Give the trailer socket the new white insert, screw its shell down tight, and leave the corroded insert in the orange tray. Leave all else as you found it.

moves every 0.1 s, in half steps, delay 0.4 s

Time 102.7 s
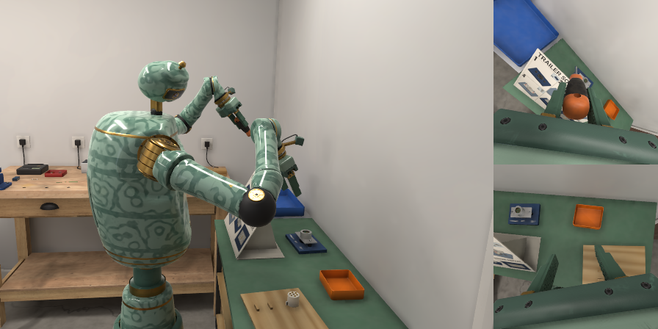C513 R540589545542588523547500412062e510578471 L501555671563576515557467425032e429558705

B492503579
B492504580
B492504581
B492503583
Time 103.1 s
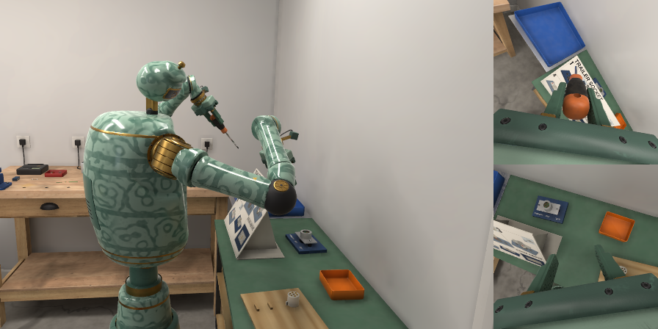C513 R538589572537588531565500424062e525578493 L473555687558576528572467439032e396558705

B492503582
B492504580
B493504580
B493503576
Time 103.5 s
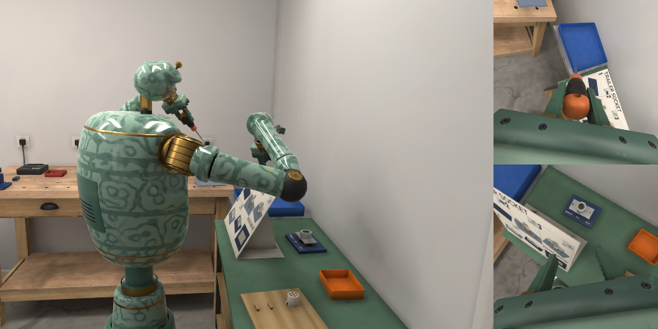C513 R528589605526588540583500445062e536578521 L433555697548576543586467461032e359558695

B493503574
B493503570
B494503566
B494503560
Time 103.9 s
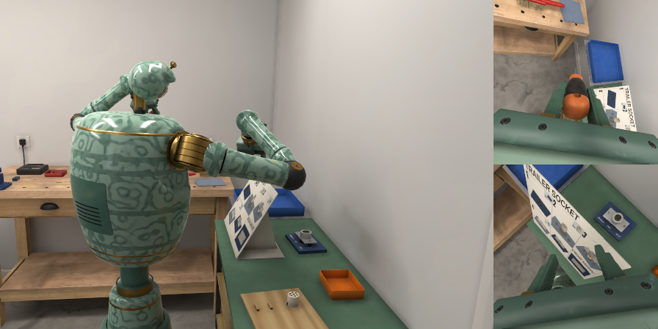C513 R514589628517588545593500464062e540578552 L401555697538576552593467481032e326558676

B495503555
B496503550
B496502544
B496501537
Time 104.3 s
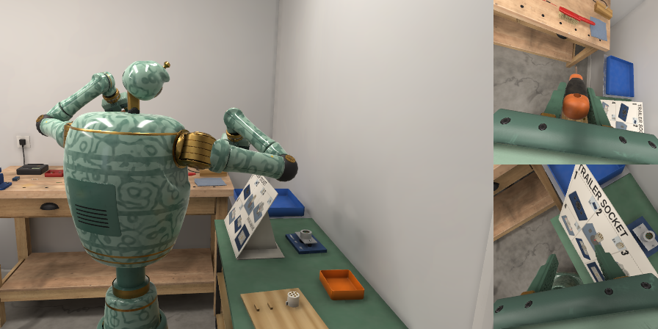C513 R493589649506588548599500488062e537578579 L367555689524576560594467504032e301558653

B497501530
B498502524
B498501517
B499500509
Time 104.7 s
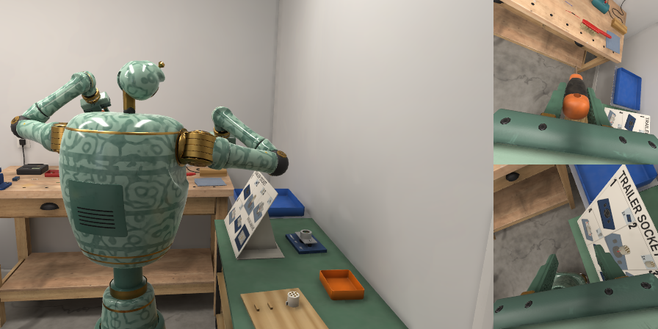C513 R478589659499588548600500502062e531578598 L347555681515576563593467518032e286558634

hold
hold
hold
hold
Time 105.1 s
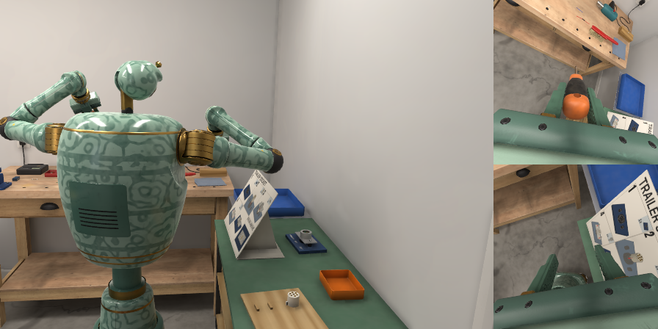C513 R470589663496588548600500509062e528578606 L339555676511576563591467524032e281558624

hold
hold
hold
Re513478492
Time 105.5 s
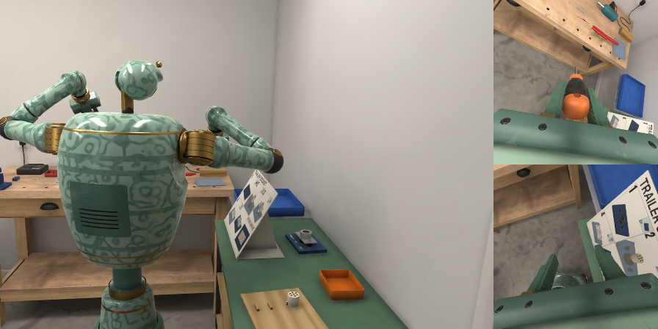C513 R471589663495588548600500509062e527578607 L339555676511576564591467524032e280558623

Re522452486
Re525440481
Re521440480
Re514438483
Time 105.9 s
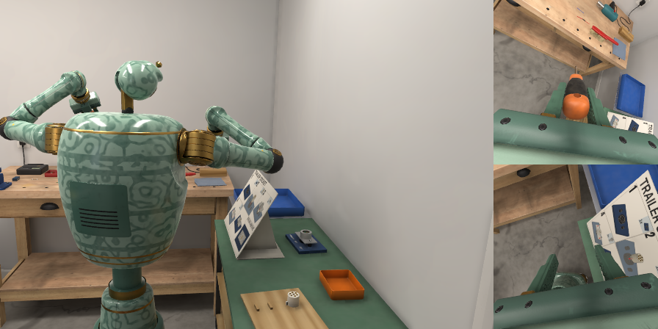C513 R471589663495588548600500509062e527578607 L339555676511576564591467524032e280558623

Re511440483
Re508444484
Re506444485
Re502444482
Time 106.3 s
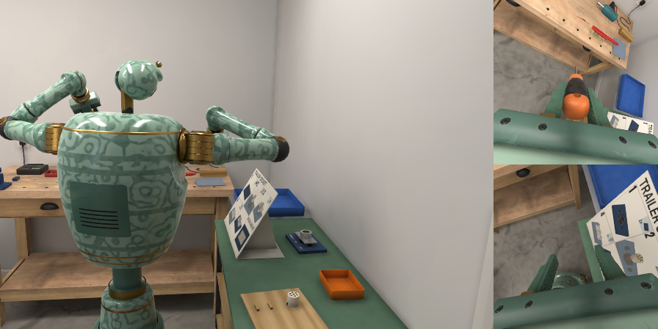C513 R471589663496588548600500509062e532566603 L339555676511576564591467524032e280558623

Re498440484
Re496440485
Re496448485
Re493448486
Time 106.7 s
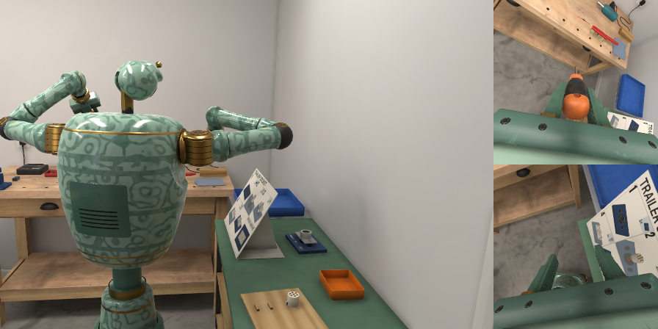C513 R471589663496588548600500509062e534553600 L339555676511576563591467524032e280558624

R501498498e491462492
Re495482497
hold
hold
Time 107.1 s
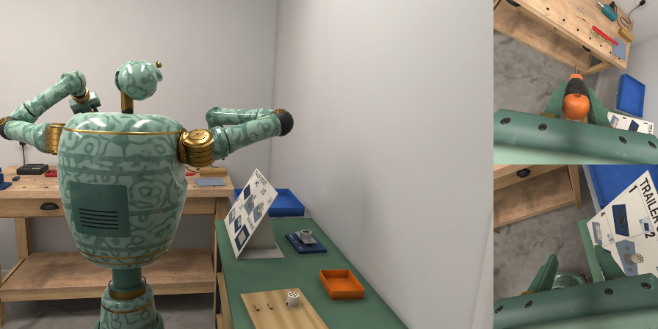C513 R471589663496588548600500509062e533541596 L339555676511576563591467524032e280558624

R518496502500504500504
R541494504497508501500
R572492508496514502500
R598490513493522503500
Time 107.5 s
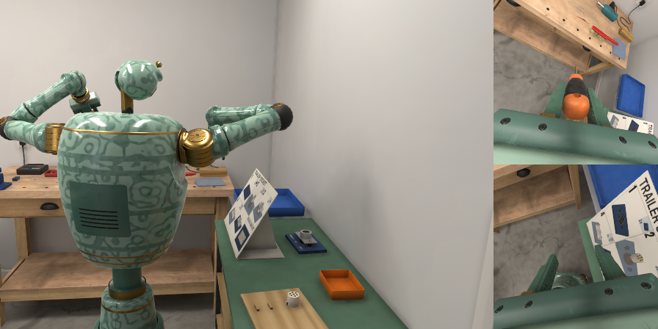C513 R471589663496588548600500509062e532535595 L339555676511576564591467524032e280558624

R614492517493526503500
R620494519493526503500
R621502517492528502500
R622510516493528500500e508512481
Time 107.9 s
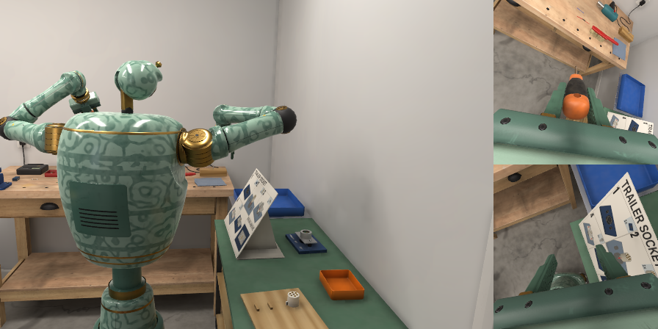C513 R479588664498588547600501503066e535538591 L339555676511576564591467524032e280558623

R621520510496526499500e508514481
R619530503496526499500e508520484
R614546496496526499500e508524484
R608558487496524499500e509528480
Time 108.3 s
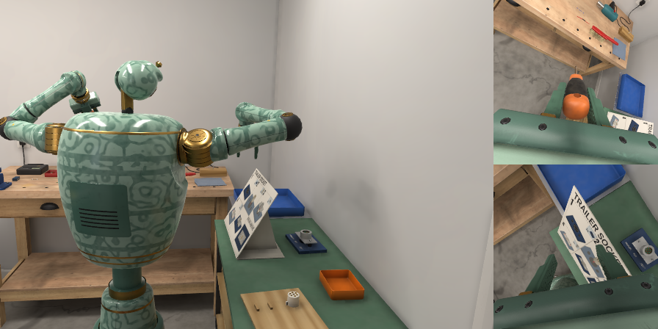C513 R509587669505591540598504480066e539543583 L339555676511576564591467524032e280558623

R601566477497522498500e509530480
R592574468497522498500e509530477
R580582460498522499500e508528474
R572590455498520499500e507528471
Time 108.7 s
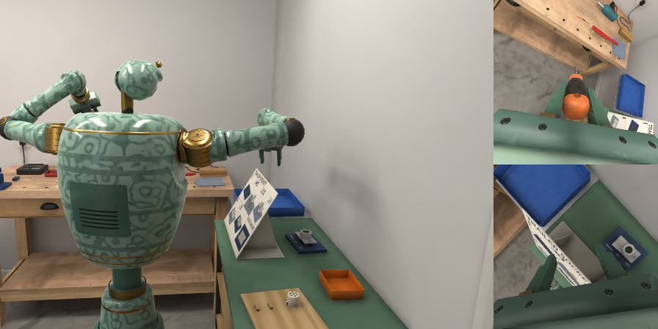C513 R534595670511593535592504461066e541547579 L339555676511576564591467524032e280558624

R561594450499516497500e506528470
R552598446499516497500
R539598442498514499500
R532600439498514499500
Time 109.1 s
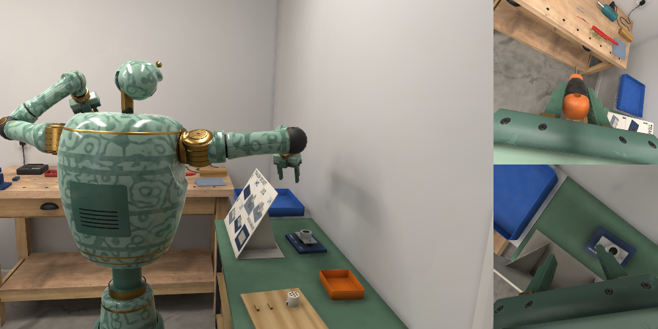C513 R554612663517594530585502447066e543553574 L339555676511576564591467524032e280558624

R522596440501514498500
R512588443501512498500
R506566456500508500500
R502542472500504500500
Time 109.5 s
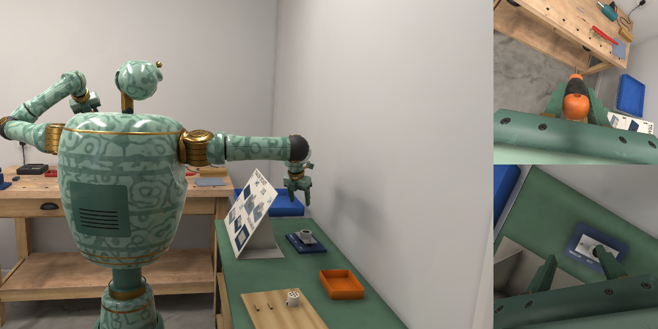C513 R565634651521594527578501437066e544559568 L339555676511576564591467524032e280558624

R499520487
hold
R498498499
hold
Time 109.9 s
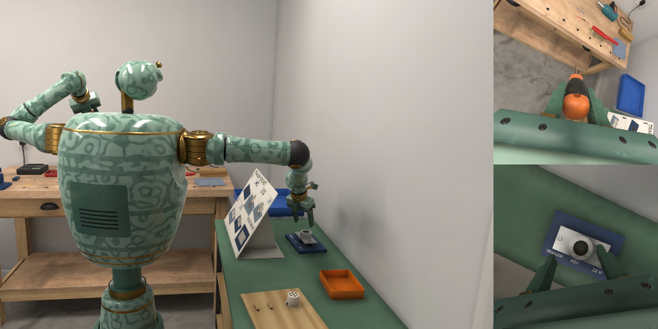C513 R568652640523594525572500431066e544563565 L339555676511576564591467524032e280558624

R500500500500502500493
R503506502
R506514502
R508524503
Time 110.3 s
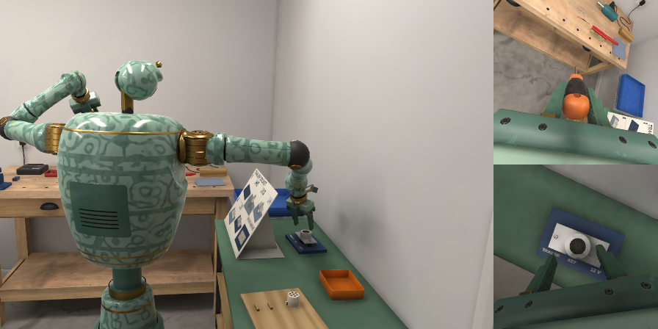C513 R567653639524594525572500431066e544563565 L339555676511576564591467524032e280558624

R509532504
R510532507e497518522
R508528506e496514519
R505520503
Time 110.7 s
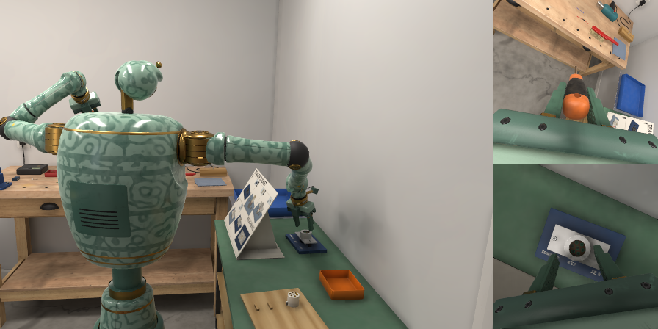C513 R568656640524594525572500430059e544564566 L339555676511576564591467524032e280558624

R503512502
R502506501
hold
hold
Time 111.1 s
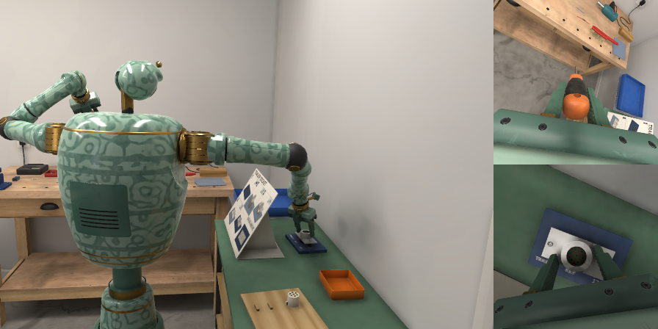C513 R570662641524594525571500430059e543566571 L339555676511576564591467524032e280558624

R500498500500500500492
hold
hold
hold
R498500499500500500488
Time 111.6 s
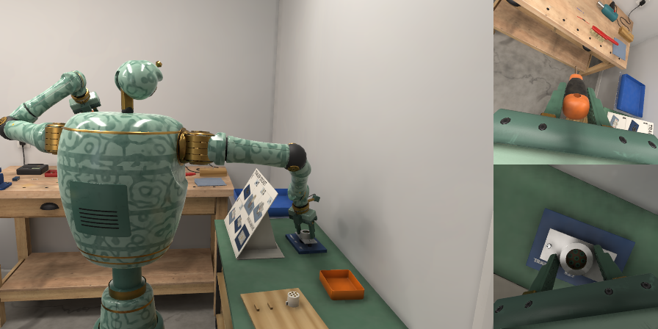C513 R571664641524594525572500430059e543567573 L339555676511576564591467524032e280558623

hold
hold
R501496498
R501492498
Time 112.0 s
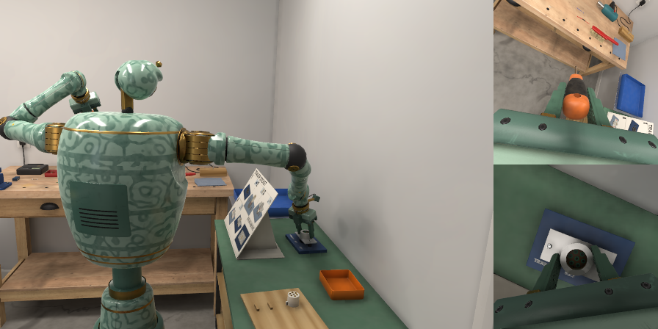C513 R571664642524594525572500430051e543567573 L339555676511576564591467524032e280558623

R500490500
R500492500
R500494500
hold
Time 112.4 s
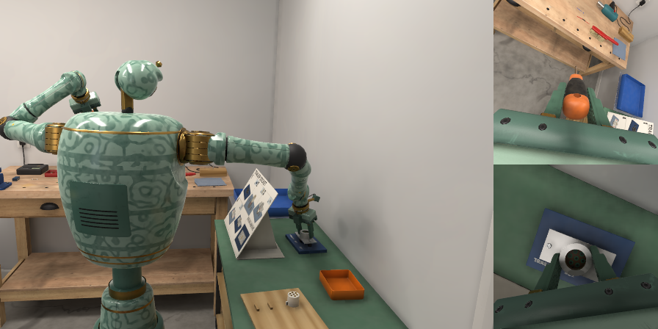C513 R570664641524594525572500430047e543567573 L339555676511576564591467524032e280558623

hold
hold
R498488499
R498476499
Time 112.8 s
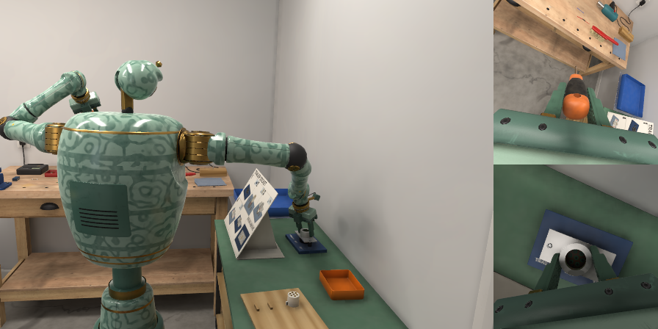C513 R571662641524594525572500430047e543566572 L339555676511576564591467524032e280558623

R502464497500502500500
R508456491500508500500
R520462477500522500500
R534476460500536500500
R546494447500548500500
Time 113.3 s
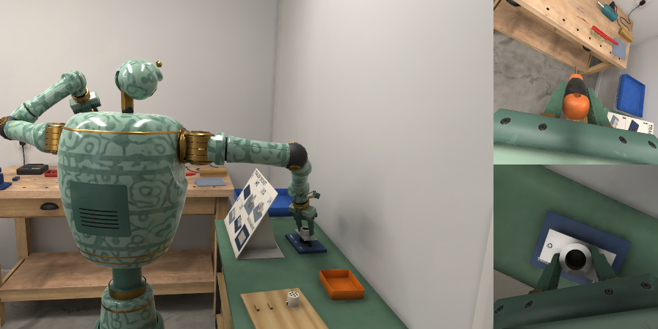C513 R570660641524594525572500430047e543566571 L339555676511576564591467524032e280558623

R551510443498554499500
R542528453498542499500
R526542472501526498500
R513550485501514498500
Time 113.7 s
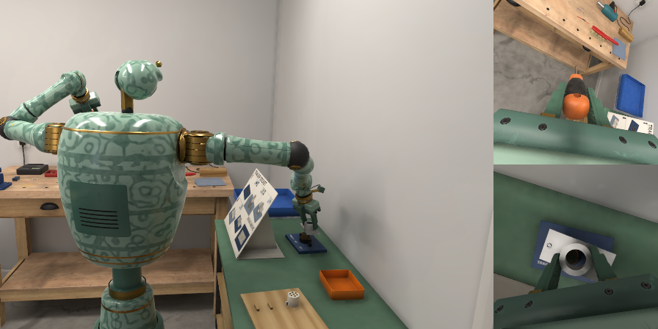C513 R574653638526594522563500422047e544564565 L339555676511576564591467524032e280558623

R503548495
R500536500
R498524499
R498514499
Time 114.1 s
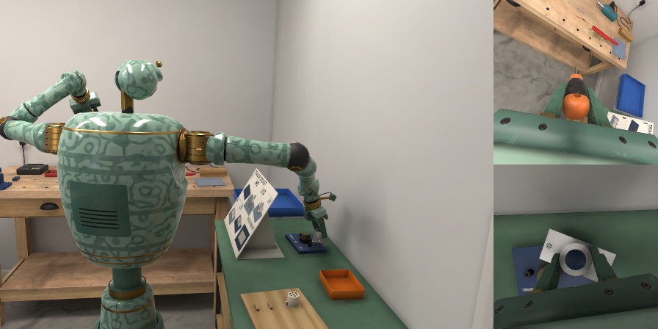C513 R584658627532594511531500405047e544565566 L339555676511576564591467524032e280558623

R499508497
hold
R498502499
hold
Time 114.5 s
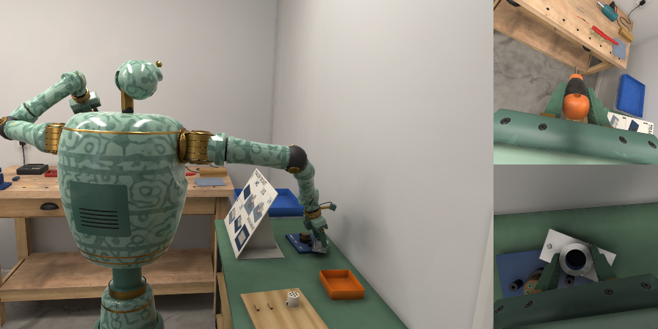C513 R584666627533594510529500404047e543568571 L339555676511576564591467524032e280558623

hold
R500500500
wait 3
R500498500
hold
hold
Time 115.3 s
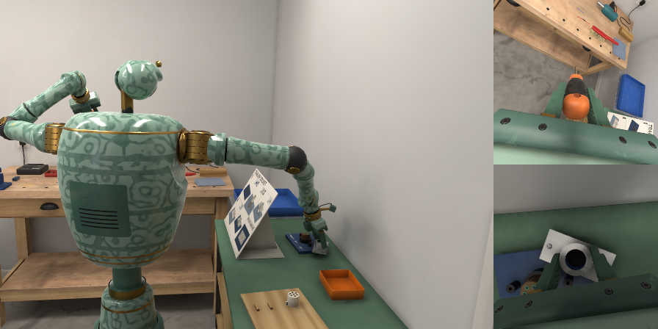C513 R584668626533594510529500404047e543569571 L339555676511576564591467524032e280558623

hold
R498500499500500500517
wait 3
R500496500
R497486498
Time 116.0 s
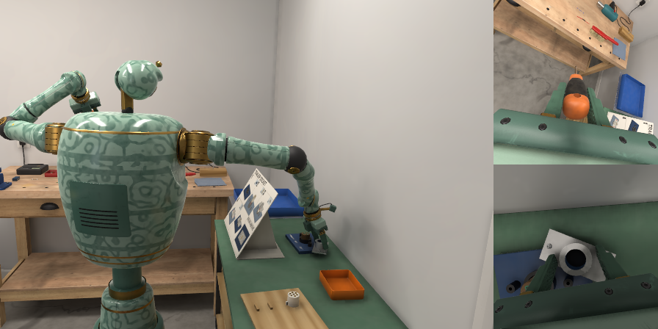C513 R584668626533594510529500404064e543569571 L339555676511576564591467524032e280558623

R489472498
R481450499
R473438504500498500500
R463442519500490500500
R454456536499478502494
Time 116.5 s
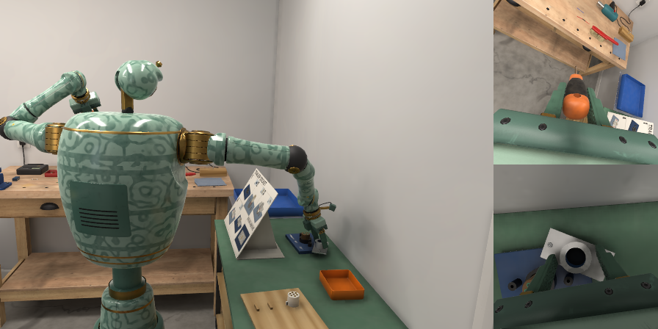C513 R584666626533594510530500404064e543568570 L339555676511576564591467524032e280558623

R450478548499456502500
R453496548499440502500
R464504536500446500500
R479506520500462500500
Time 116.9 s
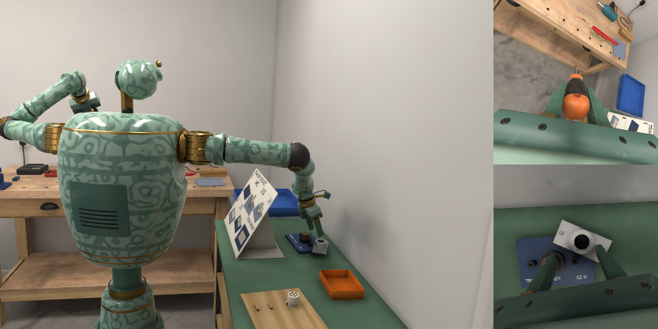C513 R578655628533594512533500406064e544564562 L339555676511576564591467524032e280558623

R490504508500480500500
hold
R500500500
hold
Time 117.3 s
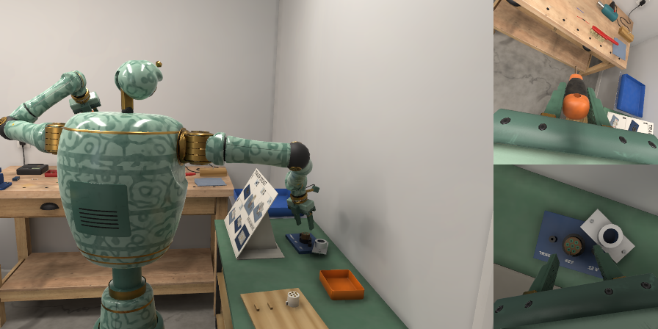C513 R568652637526594522565500424058e544564563 L339555676511576564591467524032e280558623

R500502500500500500493
R503508502
R506518502
R508530506
R512536508
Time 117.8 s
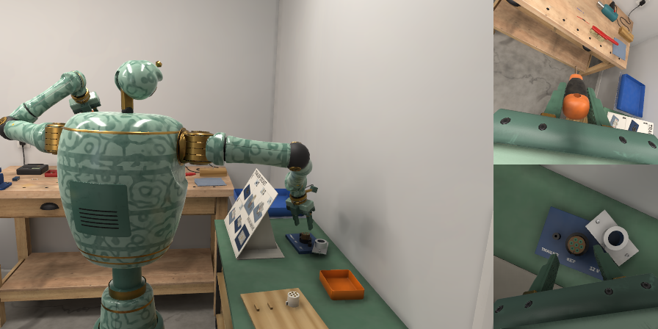C513 R567653638524594524571500430058e544564563 L339555676511576564591467524032e280558623

R512534508
R507530507
R504522505
R503514502
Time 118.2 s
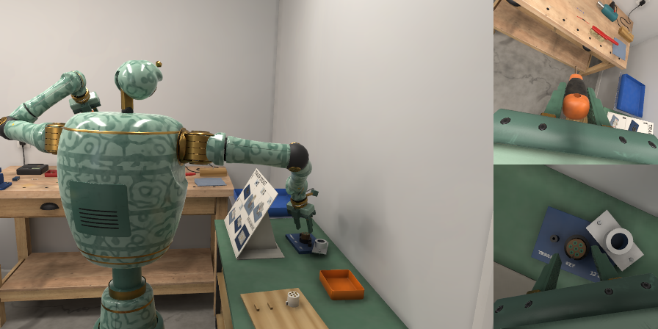C513 R569658640524594524572500430051e544566567 L339555676511576564591467524032e280558623

hold
hold
hold
R500498500502500501488
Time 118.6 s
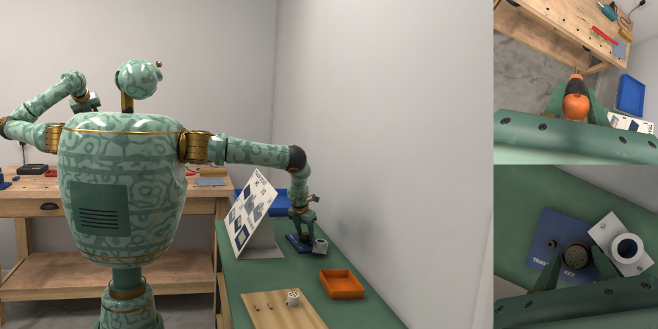C513 R570665641524594524571500430051e543568572 L339555676511576564591467524032e280558623

hold
hold
hold
R501500498500500500488
Re500494507
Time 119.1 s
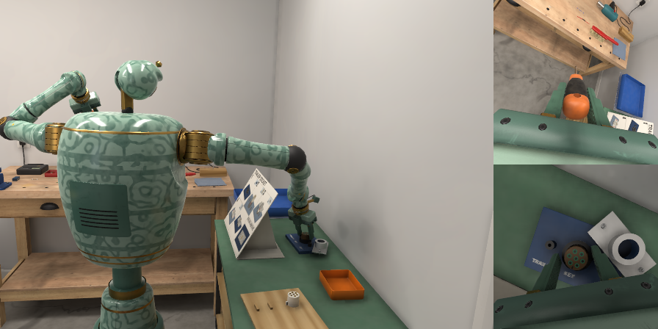C513 R570665641524594524571500430051e543569572 L339555676511576564591467524032e280558623

hold
hold
R500500500498500499492
hold
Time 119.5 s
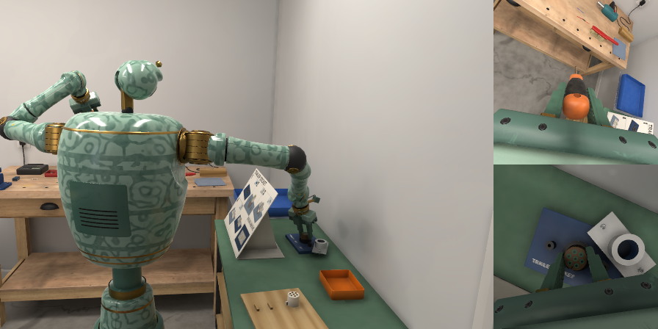C513 R571665641524594525571500430035e543569572 L339555676511576564591467524032e280558623

hold
R500492500
R500480500
R500464500
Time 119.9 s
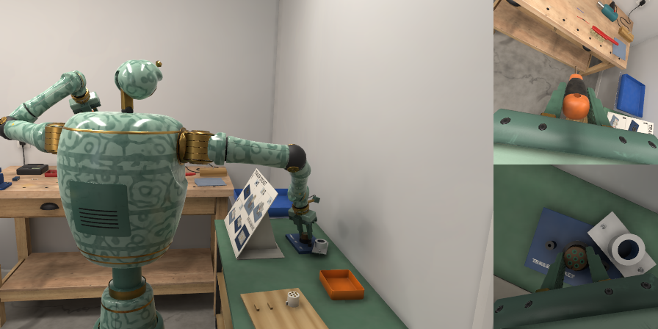C513 R571665641524594524571500430035e543568573 L339555676511576564591467524032e280558623

R498450503
R496438517502498501500
R494434534500494500500
R488430557499492502500
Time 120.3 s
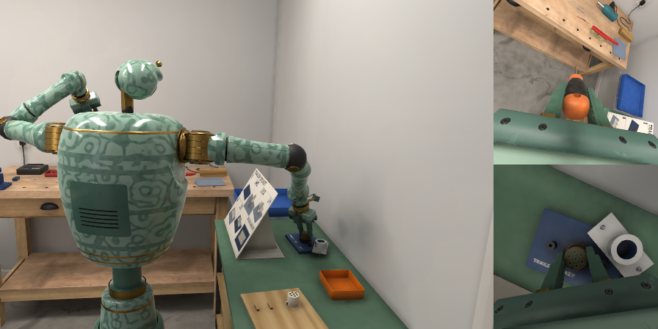C513 R571663641524594524571500430035e543567572 L339555676511576564591467524032e280558623

R480428576499490502500
R473428583500490500500
R466428581500490500500
R460422577500488500500
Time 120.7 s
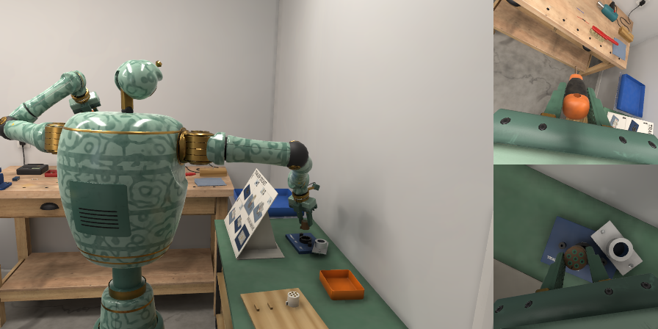C513 R570650645524594525573500432035e544564569 L339555676511576564591467524032e280558623

R452418567500486500500e489470548
R445414552500488500500
R440408539500488500500
R434408518500488500500
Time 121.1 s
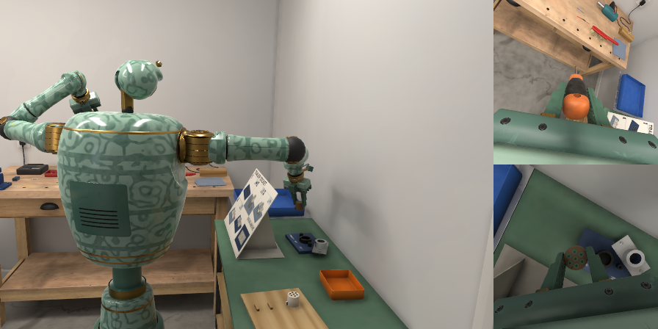C513 R564634662521594527578500438035e542561579 L339555676511576564591467524032e280558623

R431410502500488500500
R426416484499488502500
R423422472499488502500
R426436459499490502500
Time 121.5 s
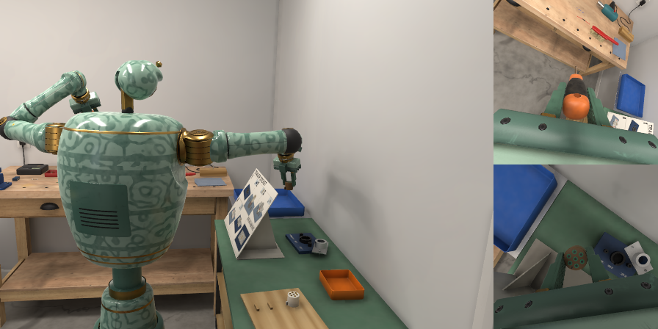C513 R554618674519594528583500445035e540555587 L339555676511576563591467524032e280558623

R431448453499492502500
R448466460499494502500
R466482472499496502500
R483494486
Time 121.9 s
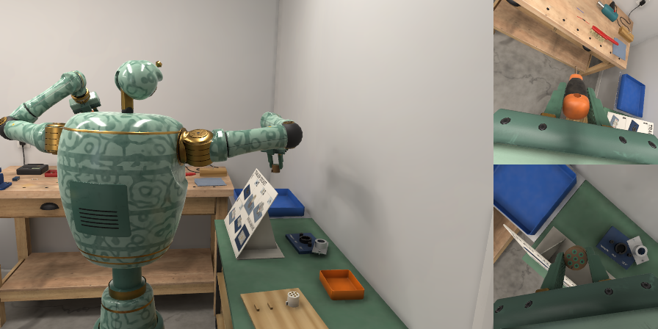C513 R536596672516594530589500454035e540549584 L339555676511576564591467524032e280558623

hold
hold
hold
hold
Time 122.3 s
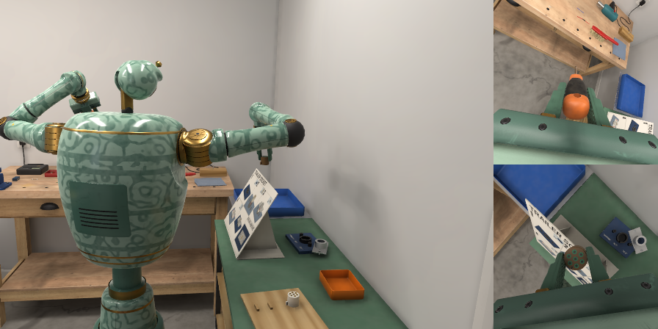C513 R524588663514594531591500459035e541547579 L339555676511576564591467524032e280558623

B500500495
B501499486
R501498498 B502498476
B502498467
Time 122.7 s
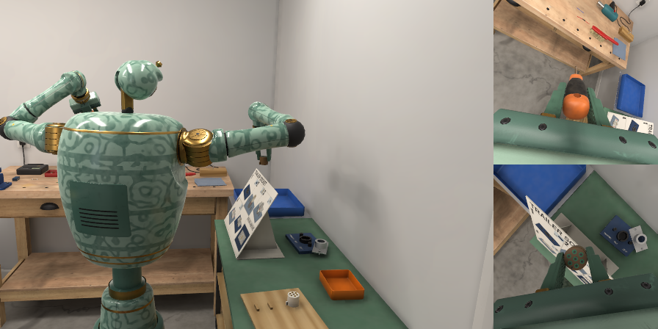C513 R524588663514594531591500459035e541547579 L339555676511576564591467524032e280558623

B503497459
B503496450
B504496443
B504496436
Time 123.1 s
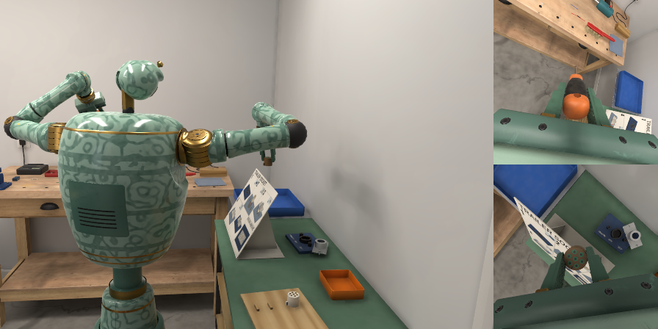C513 R529588657515594530589500454035e542547573 L346555680514576563593467519032e283558629

R500500500 B504495430
B505495426
B505495424
B505494422
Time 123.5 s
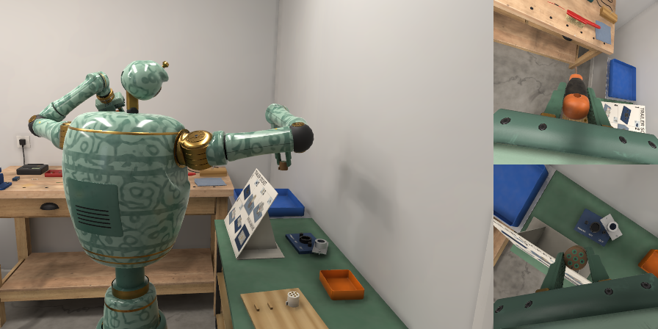C513 R545588637520594527580500440035e544547554 L367555688524576560594467504032e296558647

B505494422
B505494422
B505494424
B505495428
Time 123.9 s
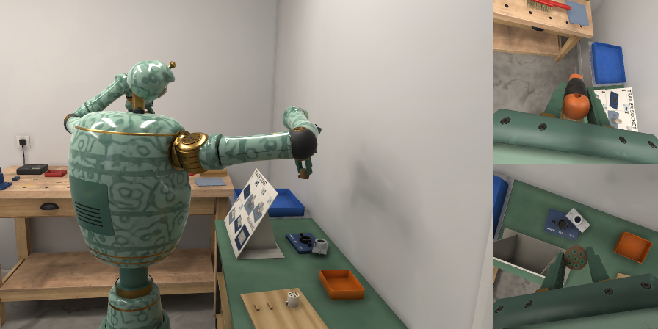C513 R561588604526594522564500423035e542547524 L400555695537577553593467482032e321558671

B505495431
B504496436
B503496443
B503496451
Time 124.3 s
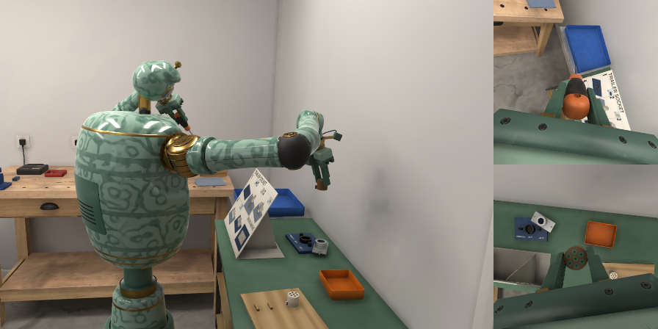C513 R569588572530594516547501412035e532547494 L431555694547577544587467463032e352558689

B503497460
B502498467
B502499477
B501499487
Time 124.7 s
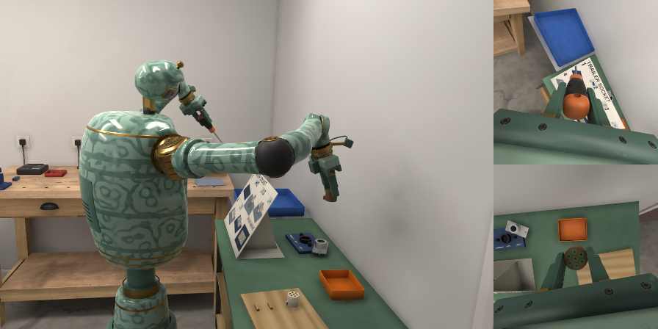C513 R570588540532594510528500404035e518547472 L459555688555577533578467447032e381558698

hold
hold
hold
hold
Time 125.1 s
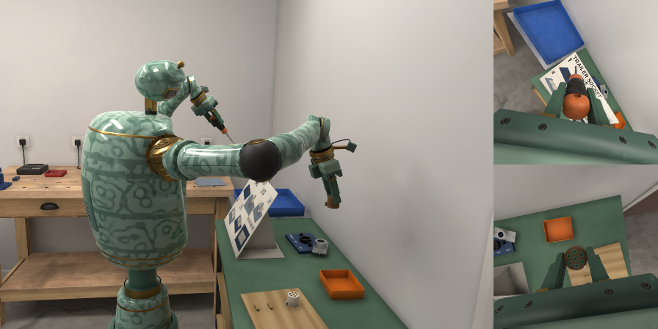C513 R569588524533594507518501402035e510547462 L473555682558577528572467439032e396558701

hold
hold
R505514507
R510534515500498500500
